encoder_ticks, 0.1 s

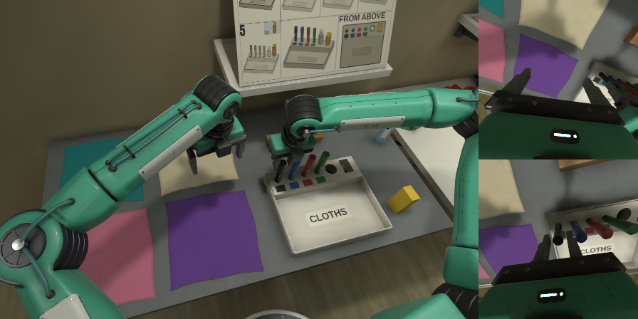R joints 115 40 -111 110 -78 79 -104, 556 -176 941, 8 -1 -100, -18 -98 0, 33. L joints 102 17 -86 87 101 -98 71, 591 10 1008, 0 0 -100, 0 -100 0, 110. Torso joints 516. Base. Camera 220 166 1601, 49 -29 -82, -43 -90 6
3362,2508,790,3299,1161,2948,861,33,3212,2245,1073,3037,3201,928,2855,110,516,0,0,2048

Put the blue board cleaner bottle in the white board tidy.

3381,2517,809,3294,1185,2972,848,33,3212,2245,1073,3038,3201,928,2856,110,516,0,0,2048
